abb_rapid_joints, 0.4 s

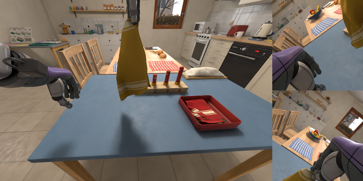R joints 162 22 -69 99 -110 105 -110, 533 -12 357, 31 0 -95, 95 1 31, 0, tips 13 34 126, 23 45 124, 5 47 125, -10 43 56. L joints 149 66 -82 138 74 -88 72, 473 189 143, 9 0 -100, -100 -1 -9, 25, tips 15 -27 124, 21 -67 125, 4 -67 125, -12 -67 122. Torso joints 202. Base. Camera 234 -4 338, 82 -4 -57, -5 -100 0
T_ROB_R: MoveAbsJ [161.6,21.9,-68.6,99.2,-109.8,104.6,-109.5], vmax, fine, tool0;
T_ROB_R: g_MoveTo 0.0;
T_ROB_R: Set_thumb [13.3,33.9,125.7];
T_ROB_R: Set_index [22.5,45.3,123.9];
T_ROB_R: Set_middle [5.1,46.6,125.3];
T_ROB_R: Set_ring [-9.9,42.8,55.7];
T_ROB_L: MoveAbsJ [148.9,66.3,-82.5,137.8,74.1,-88.1,71.5], vmax, fine, tool0;
T_ROB_L: g_MoveTo 25.2;
T_ROB_L: Set_thumb [14.8,-26.7,124.1];
T_ROB_L: Set_index [20.7,-66.8,125.1];
T_ROB_L: Set_middle [4.1,-67.0,125.1];
T_ROB_L: Set_ring [-12.1,-67.5,121.5];
Set_torso [202.4];
Set_base [0.0,0.0,0.0];

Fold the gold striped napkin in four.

T_ROB_R: Set_thumb [17.1,58.5,116.9];
T_ROB_R: Set_index [20.5,38.8,120.6];
T_ROB_R: Set_middle [4.9,38.2,120.0];
T_ROB_R: Set_ring [-9.9,41.9,56.4];
T_ROB_L: g_MoveTo 25.8;
T_ROB_L: Set_thumb [14.7,-26.2,124.8];
T_ROB_L: Set_index [20.7,-67.5,125.2];
T_ROB_L: Set_middle [3.9,-66.8,125.5];
T_ROB_L: Set_ring [-12.1,-67.7,121.6];
Set_base [-0.1,0.0,0.0];
